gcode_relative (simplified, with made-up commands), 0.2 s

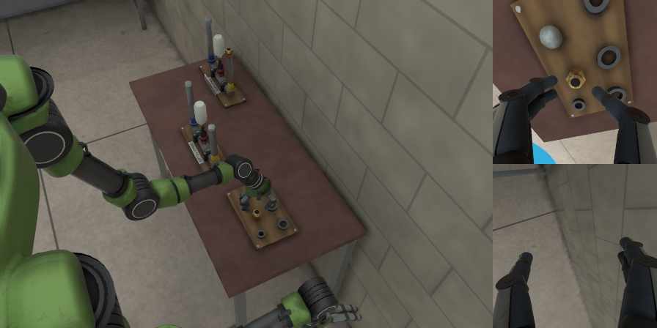R 582 -235 933, 55 -11 -83, 82 -13 56, 126, tips 0 -75 146, 12 74 147, -12 74 147. L 603 263 821, -4 1 -100, 90 -43 -4, 52, tips 0 35 145, 12 -34 147, -12 -34 147. Base. Camera 214 -511 2129, 26 58 -78, 90 -43 -1

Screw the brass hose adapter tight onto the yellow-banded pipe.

T2 G91 G1 X-0.2 Y-0.1 Z-16.7 A0.2 B-0.1 C0.0 S52.1
